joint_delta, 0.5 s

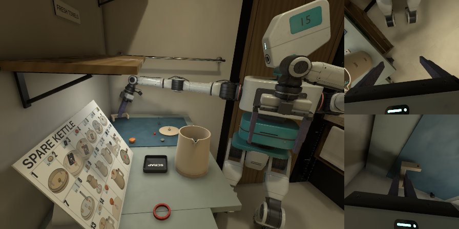R joints 101 96 -93 24 98 -71 -38, 204 -909 840, 35 -26 -90, 60 80 0, 15. L joints 110 3 -85 75 -72 101 -106, 439 -37 981, 0 0 -100, 0 100 0, 128. Torso joints 245. Base. Camera 1043 -163 1261, -86 -36 -35, -40 91 5

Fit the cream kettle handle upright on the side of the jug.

R512544552643527369262485 B500500500
